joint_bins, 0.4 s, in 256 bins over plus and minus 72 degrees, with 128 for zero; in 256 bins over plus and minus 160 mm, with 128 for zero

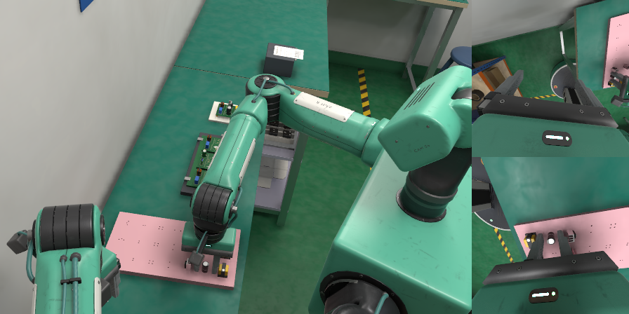R joints 86 10 -96 114 -96 85 -11, 399 66 30, 0 0 -100, 91 42 0, 29. L joints 110 75 -89 122 105 -104 49, 439 376 223, 0 0 -100, 0 -100 0, 110. Torso joints 540. Camera 109 632 915, 31 -69 -65, -86 -49 11

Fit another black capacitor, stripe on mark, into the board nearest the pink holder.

128 128 128 128 127 128 128 1 128 128 128 128 128 128 128 255 128
